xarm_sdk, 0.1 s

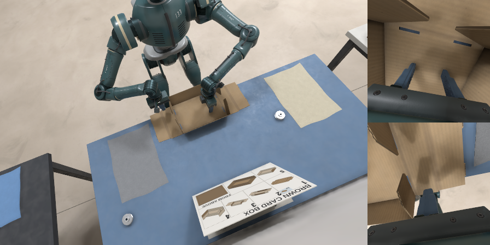R 366 -188 834, 2 7 -100, -5 -100 -8, 0. L 450 56 795, 0 -1 -100, 100 -4 0, 60. Base. Camera 945 -193 1776, -43 7 -90, 40 91 -11
right.set_servo_cartesian([365.8, -188.2, 834.1, -175.7, -0.8, -2.9])
right.set_gripper_position(0)
left.set_servo_cartesian([449.9, 56.2, 794.9, 180.0, 0.4, 87.6])
left.set_gripper_position(461)
base.move(0.0, 0.0, 0.0)

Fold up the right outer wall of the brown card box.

right.set_servo_cartesian([352.3, -194.1, 832.3, -170.9, -2.0, -7.5])
right.set_gripper_position(3)
left.set_servo_cartesian([449.6, 56.4, 788.0, 180.0, 0.5, 87.4])
left.set_gripper_position(462)
